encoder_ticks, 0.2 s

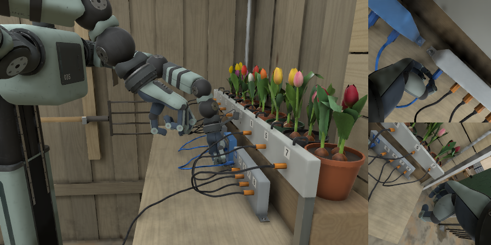R joints 140 62 41 118 53 12 -40, 496 -310 1038, 2 1 -100, 100 0 2, 13, tips 14 22 90, 14 57 92, 6 37 62, -8 33 55. L joints 81 4 72 45 48 -12 57, 622 -11 846, 25 -81 -53, -1 -55 84, 0, tips 13 -31 91, 15 -46 93, 6 -37 59, -8 -34 53. Torso joints 775. Base. Camera 570 -791 1198, -10 96 -26, 99 10 -1
3640,2757,2518,3390,2651,2179,1588,13,14,22,90,14,57,92,6,37,62,-8,33,55,2975,2096,2864,2561,2597,1914,2699,0,13,-31,91,15,-46,93,6,-37,59,-8,-34,53,775,0,0,2048

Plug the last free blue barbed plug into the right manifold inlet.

3631,2749,2519,3380,2645,2177,1587,13,15,21,91,15,58,91,6,37,62,-8,33,55,2976,2064,2842,2475,2588,1869,2678,0,17,-46,82,20,-29,82,6,-37,56,-8,-34,51,775,0,0,2048
